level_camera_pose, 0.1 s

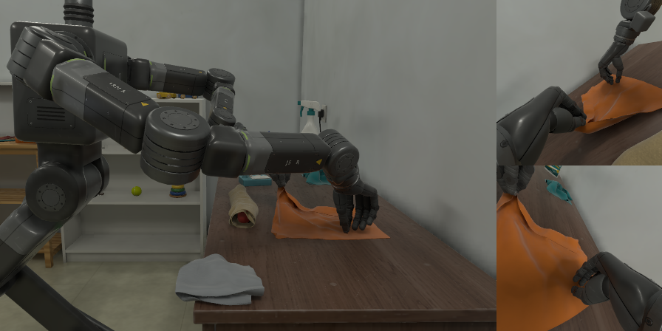R 226 291 852, 8 99 11, 59 -14 80, 6, tips 15 36 125, 21 57 125, 4 57 125, -13 57 122, -28 60 109. L 88 229 1009, 36 92 -16, -92 38 11, 0, tips 14 -43 125, 20 -50 125, 4 -50 126, -13 -47 122, -27 -49 109. Base. Camera 1108, 0 18 98, 100 -1 0
R557573463508599511559486580006t500500500i500500500m500500500r500500500l500500500 L522557502536592484408538511000t500500500i500500500m500500500r500500500l500500500 B500500500

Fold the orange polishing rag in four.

R557573463508599511559486580008t500498500 L521557503540590480412543519000t503479492i499512495m500506497l499499500
